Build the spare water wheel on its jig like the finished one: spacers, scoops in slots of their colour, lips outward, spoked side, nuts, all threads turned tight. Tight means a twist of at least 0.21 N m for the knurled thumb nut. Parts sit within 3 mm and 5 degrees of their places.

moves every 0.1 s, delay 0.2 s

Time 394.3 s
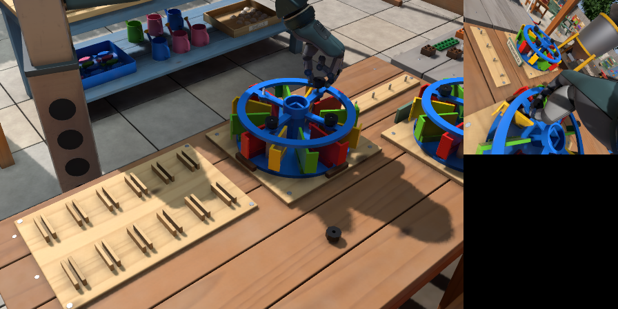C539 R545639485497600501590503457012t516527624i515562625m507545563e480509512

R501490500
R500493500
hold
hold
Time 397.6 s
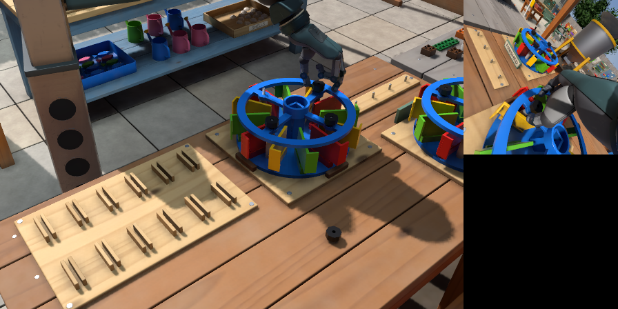C539 R545641485510599495589488457029t515516624i515577625m506544574e481511512

R500498500496500492500
R500499500498500496500
hold
hold
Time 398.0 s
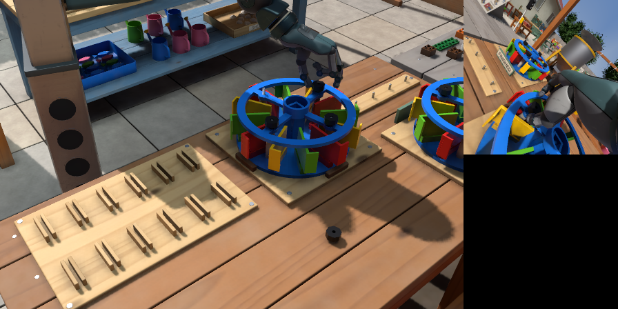C539 R546640485523597489587475458029t515516624i515577625m506544574e482512511

R506500503500499500500
R512500506500498500500
R515500504
R516500500t501503500
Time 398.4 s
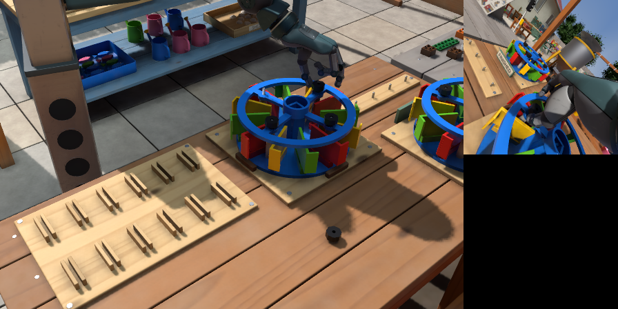C539 R548640486523597489588474459032t514514624i515577625m506544574e483513512

R515500494t501505500
R511500490500501499500t500507500
R506501486500502499500t497509500
R501500484500502500500t494509500
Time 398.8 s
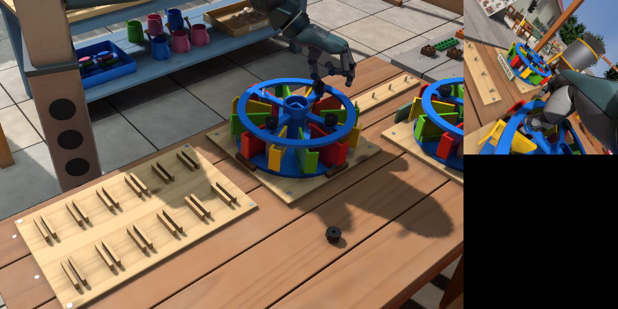C539 R553640484523597490588474459034t521511624i515577625m506544574e484515512

R495500486500502500500t490507500
R490500489499502500500t488502500
R486502495500502500500t487496500
R486502501t491493500
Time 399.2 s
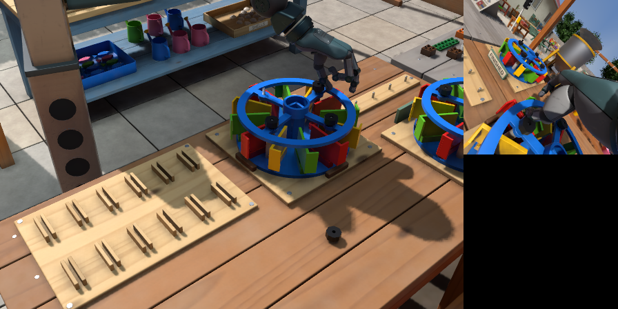C539 R552640478523597489586474455019t518526624i515577625m506544574e483515509

R488502506t494490500
R490501510499499500500t498490501
R495500513499498500500t501492500
R499500514500497500500t505497501
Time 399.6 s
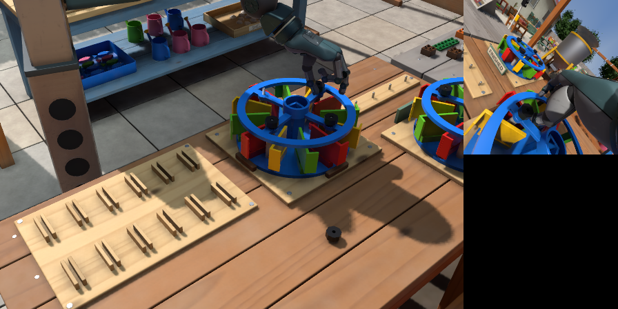C539 R547640480524596488585474455027t509518624i515577625m506544574e482514509

R506500513500497500500t506499500
R510500511500497500500t507501500
R513500506t508503500
R515500501500499500500t507506500
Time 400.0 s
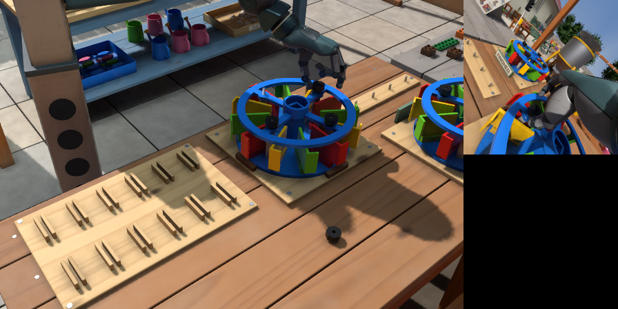C539 R548640485524597489587474459035t511511624i515577625m506544574e483514512

R514500495t505508500
R510500491500501500500t502510500
R505500487500502500500t499510500
R501500485500503500500t495508500
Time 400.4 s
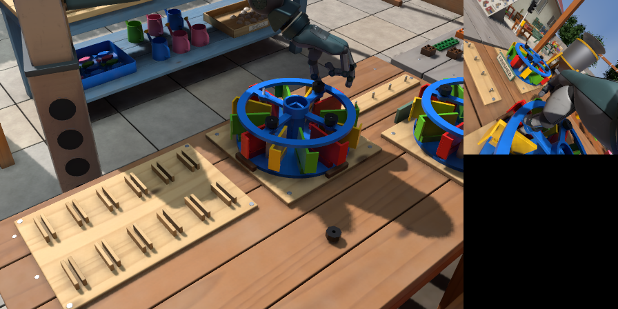C539 R553640484523597489588474459032t522513624i515577625m506544574e484515512

R496500485500503500500
R490500488500502500500
R486501494500502500500t488495500
R485502500t489491500
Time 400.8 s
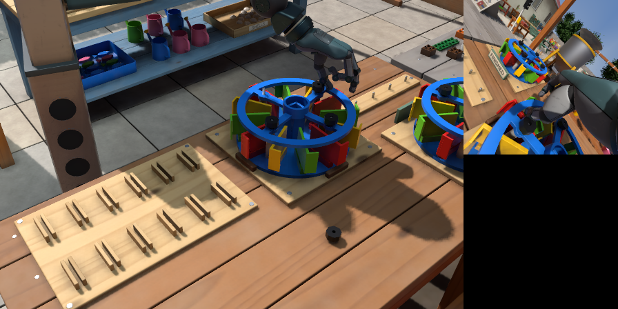C539 R553640479523597489586474456019t523526624i515577625m506544574e484515510

R487503506t492488500
R489502510500499500500t496487501
R494501513500498500500t500488501
R499500514500497500500t503492501
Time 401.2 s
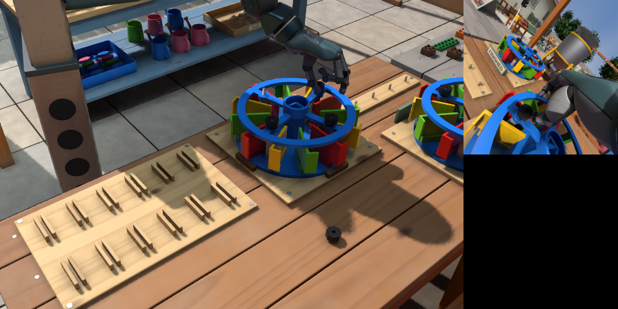C539 R547640479523597488585474455024t509521623i515577625m506544574e482514509

R505500513500497500500t504495501
R510500511500497500500t505498500
R513500506500498500500t505501500
R514500501500499500500t505504500
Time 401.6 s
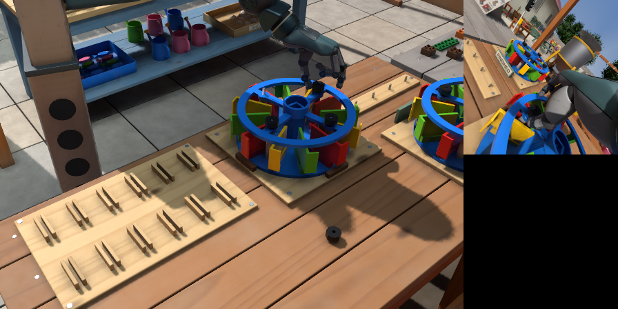C539 R548640485524597489587474458035t510510624i515577625m506544574e483513511

R512500496t503507500
R510500491t502509500
R506500487500502500500t500511500
R501500484500503500500t496512500
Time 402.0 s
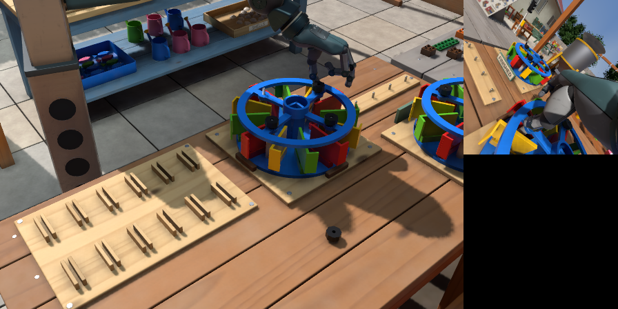C539 R553640485524597490588474459038t519508624i515577625m506544574e484515512

R495501485t492510500
R491501488499502500500t487509500
R486501493499502500500t485501500
R485502500t488495500
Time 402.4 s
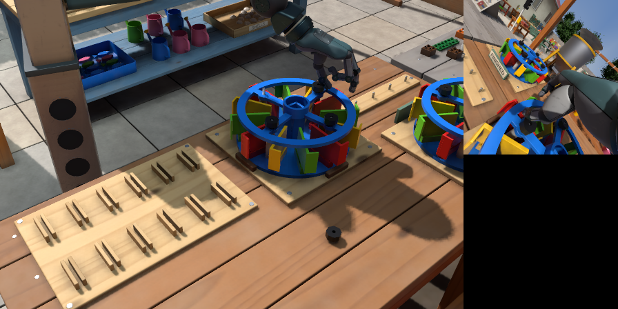C539 R552640478523597489586474456020t521526624i515577625m506544574e483515509

R487502507t492492500
R490502510500499500500t496490500
R495500512500498500500t500492500
R498500513t503493500
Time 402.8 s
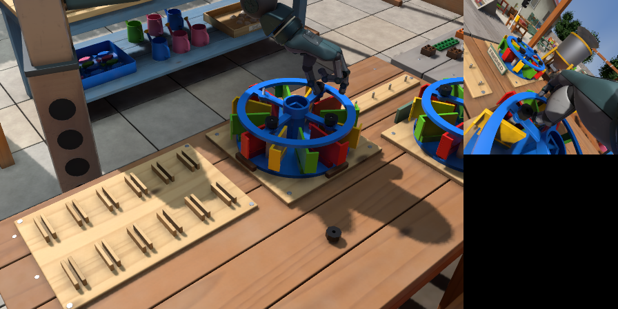C539 R547640479523596488585474455023t509522624i515577625m506544574e482514509

R501500509500498500500t505495501
R501500504t507498501
Rt507500501
Rt505502500
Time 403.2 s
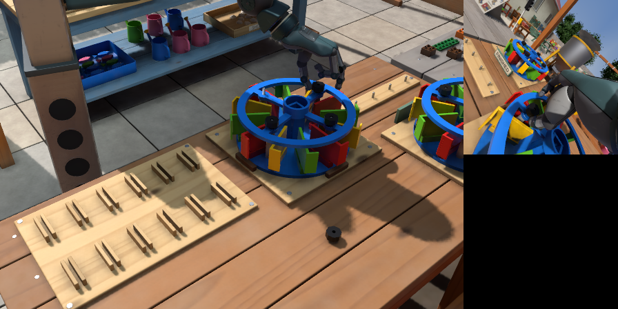C539 R547640484524596488587474458033t510513624i515577625m506544574e483514511

R501500501t504503500
R505500504500499500500t503504500
R509500507500498500500t503504500
R513500505500498500500t503506500
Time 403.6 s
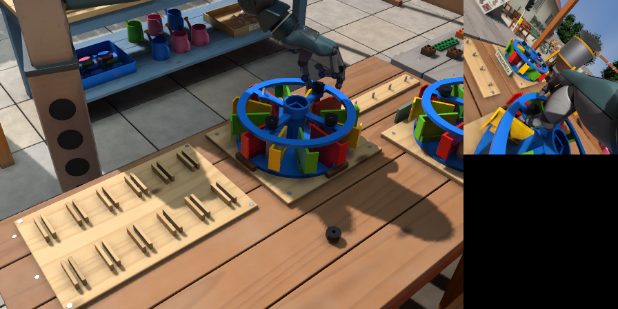C539 R547640484524597489587474458033t515512624i515577625m506544574e483514511

R515500501
R513500495t501508500
R510500491500501500500t499508500
R505500487500502500500t497508500
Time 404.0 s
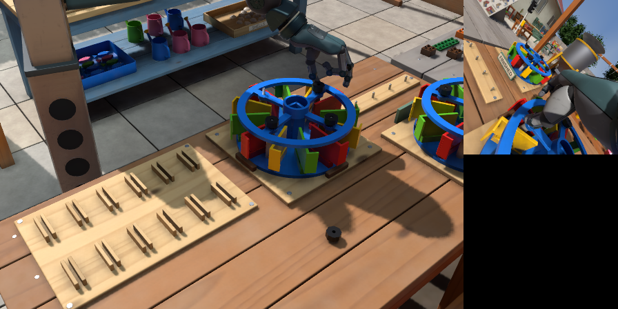C539 R552640486523597489588474460033t519513625i515577625m506544574e484514512

R501500485500502500500t493506499
R495500486500503500500
R490501489t489498500
R486502494499502500500t490493500
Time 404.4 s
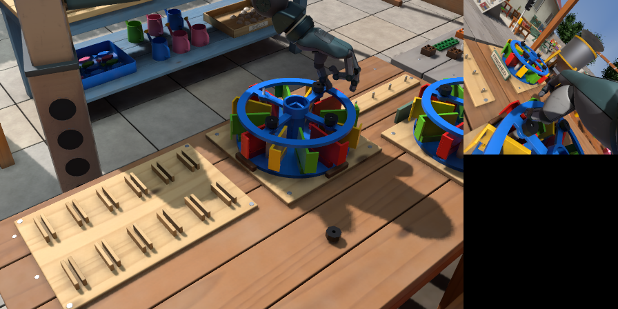C539 R554640480523597489587474457021t522524624i515577625m506544574e484515510

R485502500t492490501
R487502506t495488501
R490502510500499500500t499488501
R495500512500498500500t501492501
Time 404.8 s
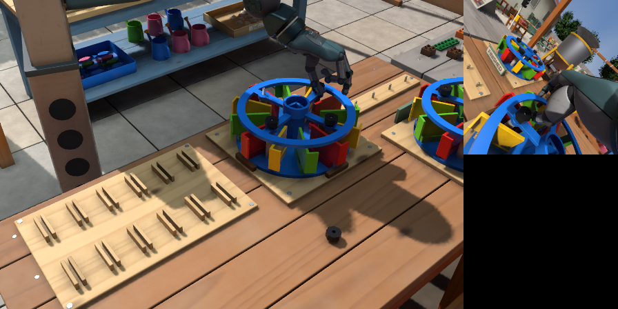C539 R548640479523597488585474455026t510520624i515577625m506544574e482514509

R499500514500498500500t503495500
R505500513500497500500t504498500
R510500511500497500500t505503500
R513500506t505505500
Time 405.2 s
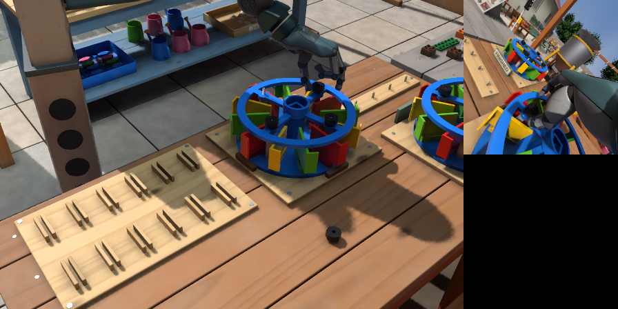C539 R547641484524597489587474457034t510511624i515577625m506544574e483514510

R514500501500499500500t504507500
R513500495t503509500
R511500491500501500500t501510500
R506500487500502500500t498511500
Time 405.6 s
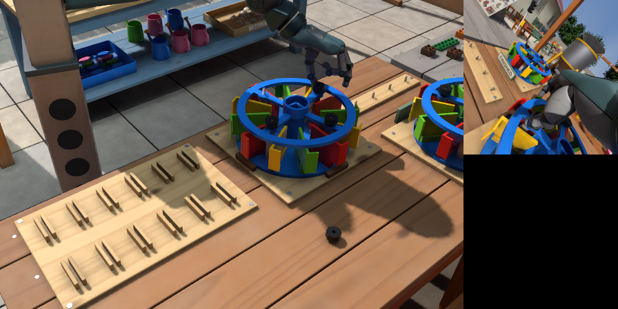C539 R552641486523597489588474460036t517509624i515577625m506544574e484514512

R501500484500502500500t495510499
R495500486500503500500t492507499
R490500489500502500500t489502499
R486501494499502500500t490496500
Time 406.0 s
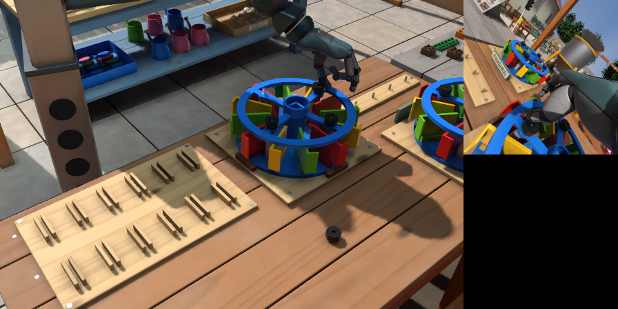C539 R554640481523597489587474457022t523523624i515577625m506544574e484516510

R485502499t492492501
R486502505t495490501
R487502509t498488501
R491501514500498500500t501490501
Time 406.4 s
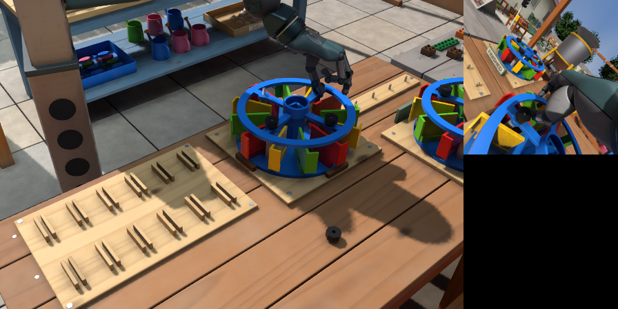C539 R549640478523597488585474455020t511525623i515577625m506544574e483515509

R495500516t502494501
R498500511500498500500t504499501
Rt504502500
R500500501
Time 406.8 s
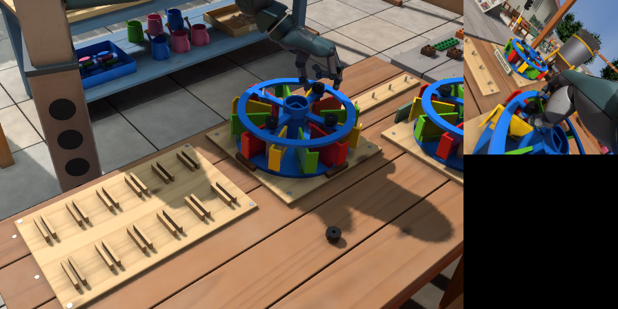C539 R545641484523597489586474457032t511514624i515577625m506544574e482513510

hold
R500500500501500501500t501501500i500499500
R500501500502500504500t501505500i501495500m500500499
R500503500504500508500t501500500i500499500m501500500
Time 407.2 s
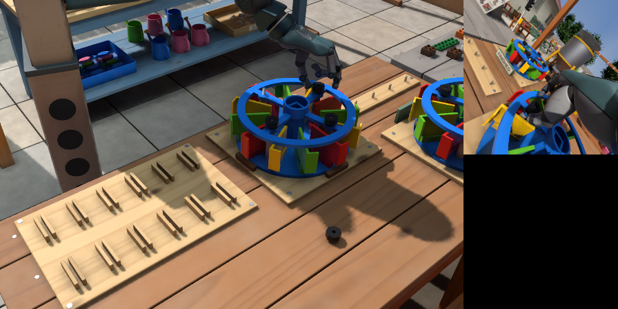C539 R545641484523597489587474457029t515516624i515577625m506544574e483513511

R500504501506500512500t500501500m500500501
R500504502507500514500t500499500m500500501
R500503501506500512500
R500502500504500508500
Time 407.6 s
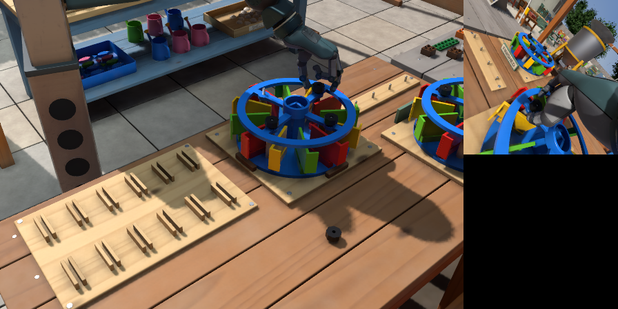C539 R545642485510599495589489456027t515518624i515576625m506543574e482512511

hold
hold
hold
Rt500505500i500495500
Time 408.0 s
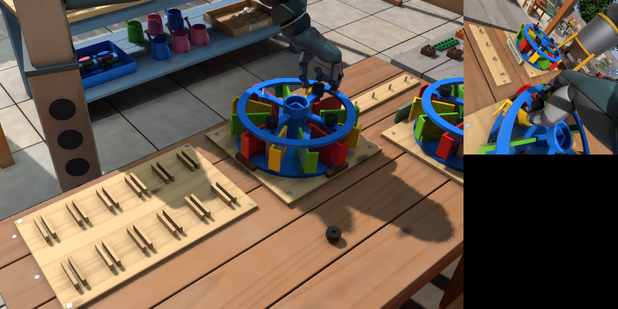C539 R544643485500600500590500456027t515518624i515576625m506544575e481511512

hold
Rt500505500i500495500
Rt500504500i500495500
Rt500504500i500495500
Rt500504500i500495500
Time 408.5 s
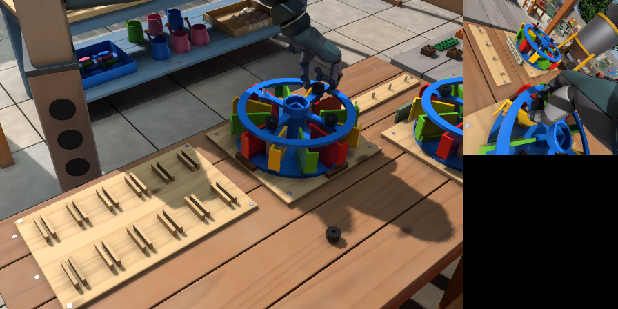C539 R544643485500600500590500456019t516523624i515571625m506543575e481511512

Rt500504500i500495500
Rt500504500i500495500
Rt500505500i500499500
Rt500503499i500496499m500500499
Rt500508498i501491498m500500497
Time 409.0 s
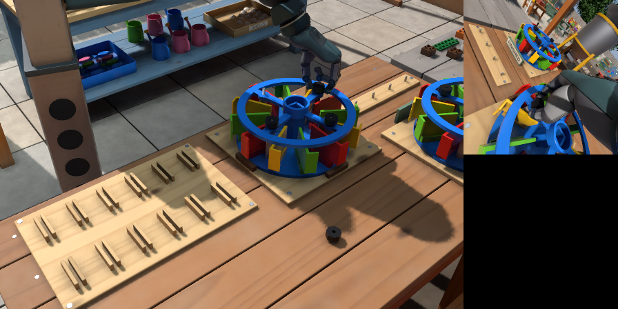C539 R544643485500600500590500456013t516527625i515566626m506543575e481511512

Rt501512496i502486496
Rm500500497
Rt500514497i502486496m500500497
Rm500500497
Rm500500497
Rm500500497
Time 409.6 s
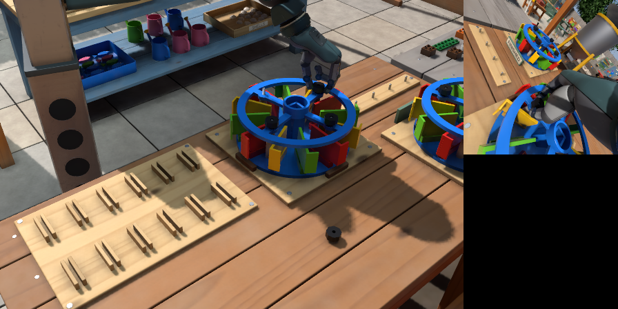C539 R544643485501600500590500456011t516528624i516564625m506544570e481511512

Rt501507498i501493498m500500502
Rt500496500i500504500m500500504
Rt499495500i502504500m500500505
Rt493497500i507503500m500501504
Rt487502500i512498500m500501503
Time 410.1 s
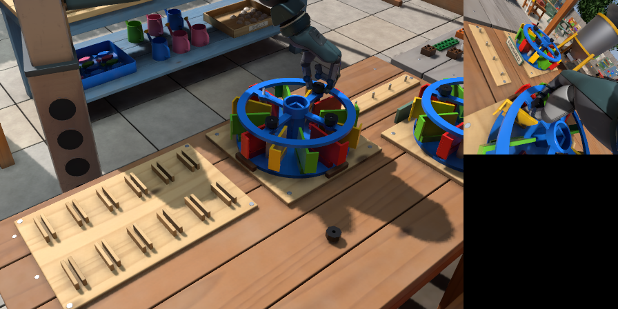C539 R544643485500600500590500456012t516527625i516565626m506544570e481511512

Rt484506500i514494500
Rt489508500i510492500m500500502
Rt498510500i502491499
Rt507513499i495487497m500500502
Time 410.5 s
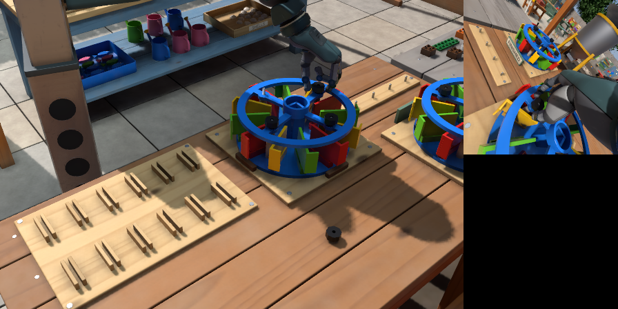C539 R544643485500600500590500456012t502527625i529565626m506545574e481511512

Rt511514498i492486496
R500500500t513509499i494490497
hold
Rt513509498i494491496
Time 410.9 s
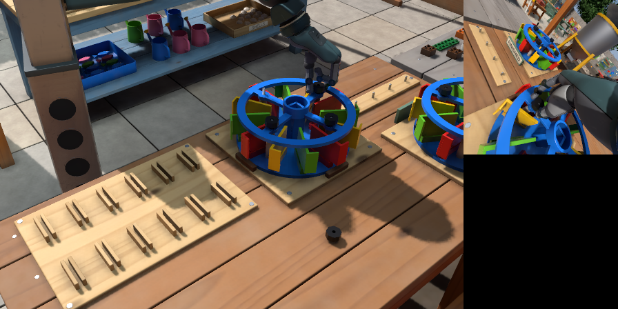C539 R544643485500600500590500456002t501533625i529558625m506544576e481511512

Rt513510497i493491495
Rt514511496i493490495
Rt514513496i493489495m500500501
Ri494488496
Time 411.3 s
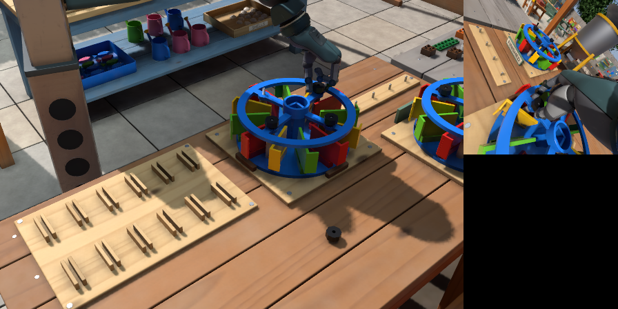C539 R544643485501600500590500456007t505531625i526560626m506544576e481511512

Rt511515496i495487496
Rt509516495
Rt503500499i497501500
Rt501496500i498504500
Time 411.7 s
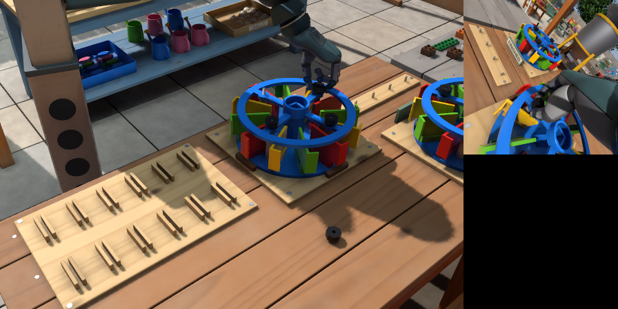C539 R544643485501600500590500456011t514528625i518564626m506544577e481512512

Rt499495500i499505500
Rt495497500i504503500
Rt488500500i511500500
Rt483505500i515495500
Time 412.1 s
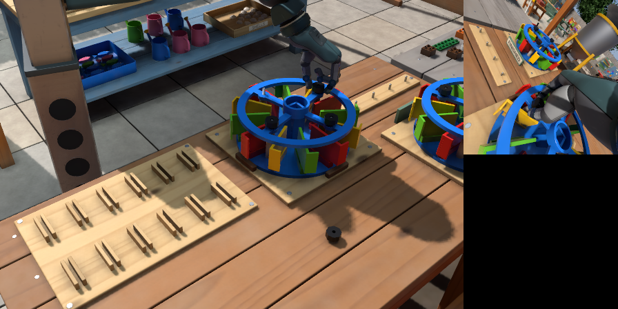C539 R544643485501600500590500456016t517525625i515567626m506545577e481511512

Rt485508500i514493500
Rt493510499i506491499
Rt504512499i498488498
Rt511514498i493485496
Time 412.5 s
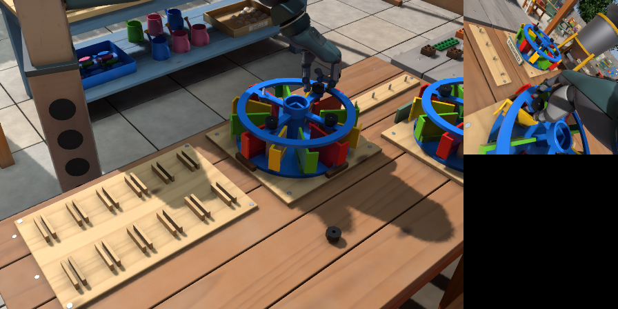C539 R544643485500600500590500456012t501527625i529565626m506545577e481511512

Rt513510500i493489497
Rt513509499
Rt513509499i494491496
Rt513510497i494491495
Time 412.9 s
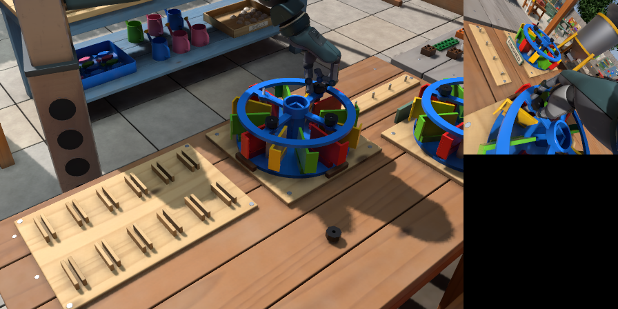C539 R544643485500600500590500456003t502533625i529557626m506545577e481511512

Rt513511497i493491495
Rt514512496i493490495
Rt513513496i493489496
Rt512515496i495488496
